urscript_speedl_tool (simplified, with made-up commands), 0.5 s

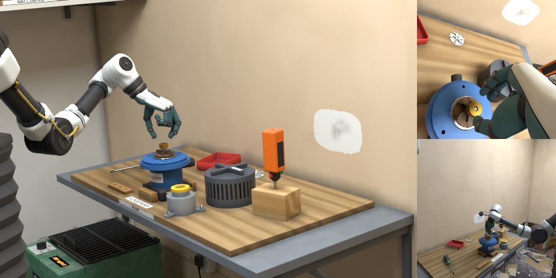R -164 439 1946, 0 100 0, 100 0 2, 33, tips 15 23 124, 24 71 125, 6 71 125, -10 40 66, -21 39 60. Base. Camera 640, -2 23 97, 100 7 0

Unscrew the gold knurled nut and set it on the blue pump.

speedl(in_tool([0.002, 0.000, 0.046, 0.00, 0.00, 0.00]), a=5)
rq_move(194)
set_thumb([-0.001, -0.001, 0.002])
set_index([0.000, -0.008, 0.002])
set_middle([0.000, -0.007, 0.000])
set_ring([0.000, 0.000, 0.001])
set_little([0.001, 0.000, 0.001])
set_base([0.000, 0.000, 0.000])
